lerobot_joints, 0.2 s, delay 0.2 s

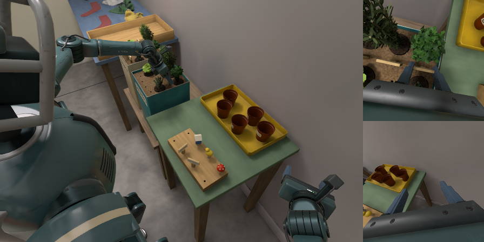R joints 87 79 -106 107 -129 15 38, 556 -342 204, 81 30 -50, 34 -94 -2, 82. L joints 82 58 -97 77 -95 54 10, 588 388 116, 38 -7 -92, -19 -98 0, 47. Torso joints 434. Base. Camera 136 -352 770, 37 54 -75, 79 -61 -5
{"right_j1.pos": 87.0, "right_j2.pos": 78.6, "right_j3.pos": -105.6, "right_j4.pos": 107.4, "right_j5.pos": -129.4, "right_j6.pos": 15.1, "right_j7.pos": 38.2, "right_grip.pos": 74, "left_j1.pos": 82.4, "left_j2.pos": 57.7, "left_j3.pos": -97.4, "left_j4.pos": 76.7, "left_j5.pos": -95.0, "left_j6.pos": 53.5, "left_j7.pos": 10.4, "left_grip.pos": 43, "t1.pos": 433.7, "forward.pos": 0.0, "left.pos": 0.0, "turn_left.pos": 0.0}

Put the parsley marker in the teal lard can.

{"right_j1.pos": 87.2, "right_j2.pos": 78.8, "right_j3.pos": -105.6, "right_j4.pos": 107.5, "right_j5.pos": -129.2, "right_j6.pos": 15.1, "right_j7.pos": 38.0, "right_grip.pos": 74, "left_j1.pos": 82.6, "left_j2.pos": 57.9, "left_j3.pos": -97.3, "left_j4.pos": 77.0, "left_j5.pos": -94.8, "left_j6.pos": 54.0, "left_j7.pos": 10.4, "left_grip.pos": 56, "t1.pos": 433.2, "forward.pos": 0.1, "left.pos": 0.1, "turn_left.pos": 0.0}
